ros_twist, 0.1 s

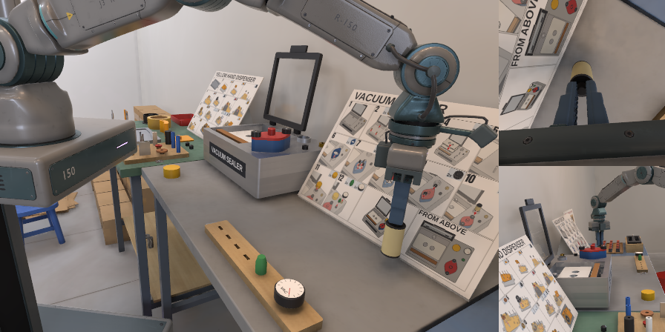R 748 -84 102, 1 0 -100, -38 -92 -1, 10. Camera 560 -583 337, -10 94 -32, 99 12 3

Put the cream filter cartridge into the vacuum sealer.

twist: {linear: {x: -0.072, y: 0.220, z: 0.140}, angular: {x: 0.01, y: -0.04, z: 0.52}}
gripper: {position: 0.000}
